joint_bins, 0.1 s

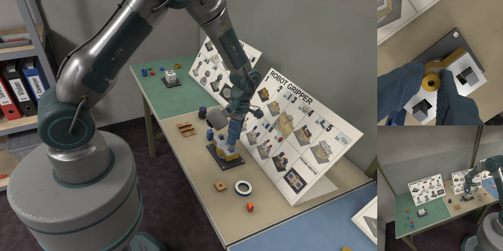R joints 1 40 106 -7 40 -120, 536 -24 75, -12 -8 -99, -82 -56 14, 21. Torso joints 255. Base. Camera 102 -575 706, 33 70 -63, 91 -42 0

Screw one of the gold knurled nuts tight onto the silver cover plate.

130 128 127 137 129 163 45 128 128 128 128
